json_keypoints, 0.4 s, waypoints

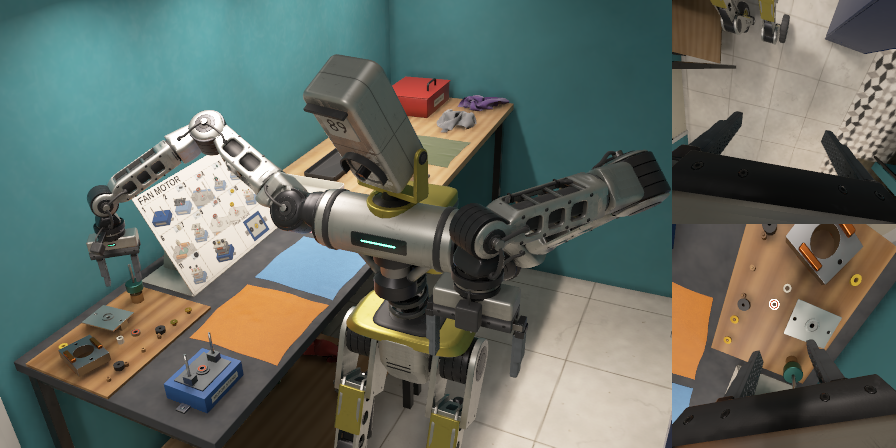R 192 -650 139, 0 0 -100, 63 -78 0, 61. L 364 270 335, 0 0 -100, 0 100 0, 110. Base. Camera 1102 480 970, -76 -44 -47, -47 88 -7
{"right": {"points": [192.4, -649.6, 258.6, 166.8, -618.1, 138.6, 217.8, -681.3, 138.6]}, "left": {"points": [364.0, 269.7, 455.1, 364.1, 334.7, 335.1, 364.2, 204.7, 335.1]}, "base": [0.0, 0.0, 0.000]}

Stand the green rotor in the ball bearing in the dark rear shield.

{"right": {"points": [164.8, -692.4, 251.7, 151.7, -654.3, 131.6, 177.3, -731.3, 131.9]}, "left": {"points": [363.7, 269.6, 455.2, 363.8, 334.6, 335.2, 363.8, 204.6, 335.2]}, "base": [-0.2, 0.0, 0.000]}
